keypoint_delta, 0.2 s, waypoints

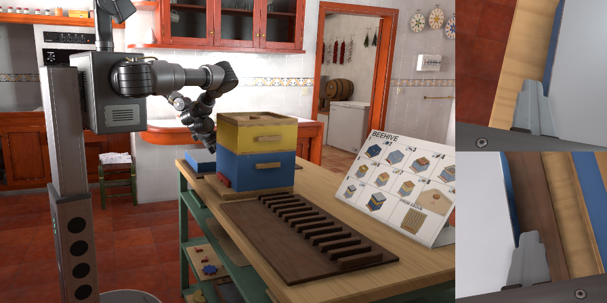R 4 406 1515, 51 84 18, 33 0 -94, 0. L -100 408 1811, 51 84 18, 33 0 -94, 0. Base. Camera 470, 0 23 97, 100 -1 0

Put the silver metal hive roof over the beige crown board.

R497508507501500500501500500 L500508494502498498503499498 B500500500
